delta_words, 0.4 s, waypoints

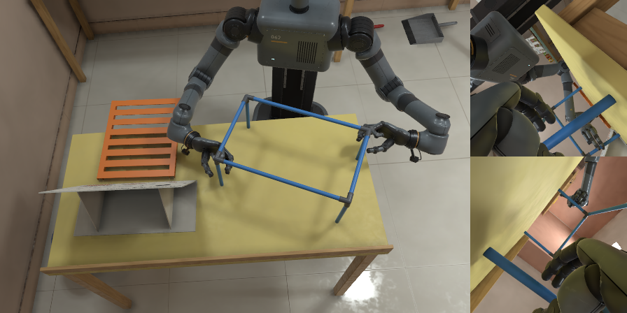R -129 1174 629, 24 0 -97, 97 -1 24, 39, tips 17 19 124, 26 74 125, 6 74 124, -13 40 66. L 374 1174 720, -91 0 -41, 41 1 -91, 40, tips 16 -19 123, 26 -75 125, 6 -75 125, -13 -40 66. Base. Camera 2051, -5 86 50, 100 6 0

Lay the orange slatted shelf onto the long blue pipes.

R left 54 up 52 away 65 open 1t500500500i500500500m500500500r500500499 L right 45 up 26 away 20 open 1t500500500i500500500m500500500r500500500 B500500500
